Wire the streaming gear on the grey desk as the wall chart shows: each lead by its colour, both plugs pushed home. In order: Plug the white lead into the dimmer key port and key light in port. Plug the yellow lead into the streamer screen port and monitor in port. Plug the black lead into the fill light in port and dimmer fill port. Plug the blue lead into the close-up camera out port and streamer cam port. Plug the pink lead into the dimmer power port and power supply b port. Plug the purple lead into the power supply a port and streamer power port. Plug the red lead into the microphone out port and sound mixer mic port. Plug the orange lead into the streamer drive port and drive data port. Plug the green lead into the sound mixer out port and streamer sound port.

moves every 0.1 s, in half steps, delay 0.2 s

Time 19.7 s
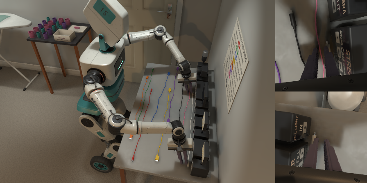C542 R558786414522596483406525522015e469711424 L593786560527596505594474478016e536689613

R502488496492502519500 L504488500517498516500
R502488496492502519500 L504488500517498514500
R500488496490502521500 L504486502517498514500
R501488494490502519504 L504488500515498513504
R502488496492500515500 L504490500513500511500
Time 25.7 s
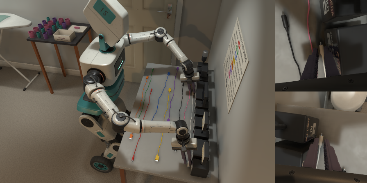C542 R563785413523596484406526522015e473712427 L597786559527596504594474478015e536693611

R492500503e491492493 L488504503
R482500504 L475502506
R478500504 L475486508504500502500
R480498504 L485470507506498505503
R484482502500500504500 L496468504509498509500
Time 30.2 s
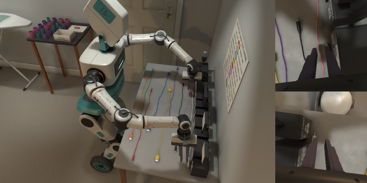C542 R557780413507597477403513523019e478708430 L594779561511597523597495477022e536693598

R502492496493500513500
R500494498495500508500
L500500500500500500500
hold
hold
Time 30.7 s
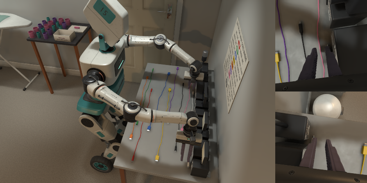C542 R558777412493595471403500523023e488706439 L594777562507596529597500477022e535696592

R502504500503500492497 L502502500494500495500
R506506501507500487496 L502504498489500489497
R506506501510498483500 L502504496485500487500
R506506503510498481500 L503506494483502486500
R506506503510498481500 L502508496483502486497
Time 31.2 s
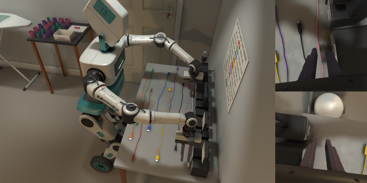C542 R558778412498596473403505523019e485707436 L594778562510596525597495477022e536693596

R506506503510498481496 L502506496483502486497
R506508501508498481500 L504508496483502486500
R508512501508498481500 L507512495483502488500
R514526499507498487500 L511524495489502493500
R516538498 L514538497
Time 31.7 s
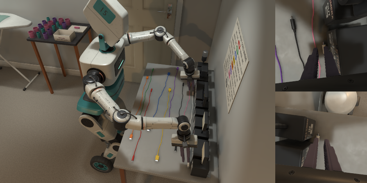C542 R560780412516597481405521523015e474708427 L595780560524597510595479477016e536689610

R510538497 L510538497498500498500
R504528498 L502528498
R500514500 L500514502500500500500
R496508502 L498508502
R488508503 L488508503
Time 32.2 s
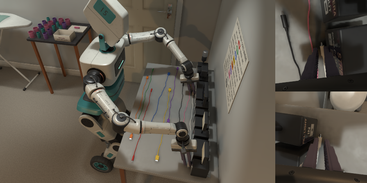C542 R563787412522596484406526523016e474712427 L597787559528596504594473478016e536694612

R478506504 L477508506
R471508505 L471508507
R475504506 L475506508e497486508
R480488504500500504500 L479488506504500504500
R486470501497500508503 L485472505505500507503
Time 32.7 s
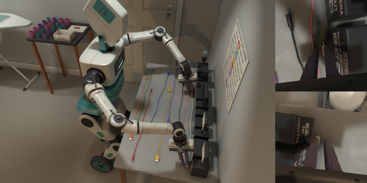C542 R559788413523596484406526522015e469712425 L594787560529596504594473478015e536692614

R496468498495502512500 L496468502509500509500
R500480498492502517504 L502480500515500513504
R502488496492502519500 L506488501517500514500
R503488494492502521500 L506488501517502514500
R503486494490502519500 L506486501517502514500
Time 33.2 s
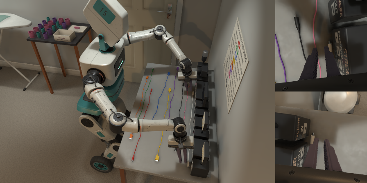C542 R556782413515597481404519522019e472709426 L591782561522597511595481476020e536689611

R502486496490500519504 L506488501517502514504
R503490494492500517500 L504490500515502511500
R502490496495500514500 L502492500511502507500
R500494498495500508500 L502496500508500503500
R500498500
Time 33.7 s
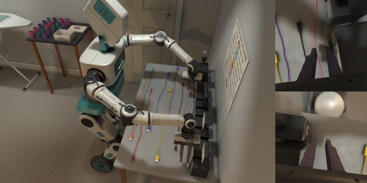C542 R557779412496596474403503523023e485707436 L593779561509596525596498473024e536694596

L500500500500500500500
hold
R502502502500500498497 L500500500498500500497
R505504509507500495500 L501504492494500497500
R511506515511500491500 L502506482486498497500
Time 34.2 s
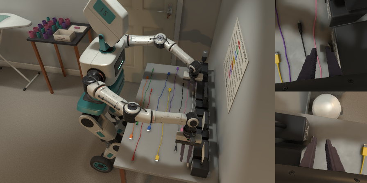C542 R557778412493596472403500523023e487707439 L593778561508596528596500473024e535695593

R514508519513500489500 L504506478482498496500
R516508522515500487500 L504506478482498496495
R516508522515500487500 L502508476480498496500
R514508521515498487500 L502508476480498494500
R514510521513498487493 L502510476482500494500
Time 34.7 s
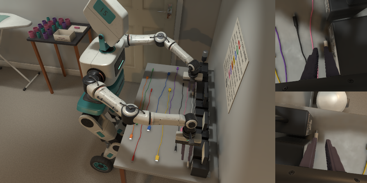C542 R560780416501598481403506523023e485708436 L594780557510598517597494474016e536694598

R516514522513498487500 L504512478482500496500
R515522511509500491500 L508524485488500497500
R512530505504500496500 L507532491494500499497
R508528503 L504528496
R504522500 L502520498498500500500
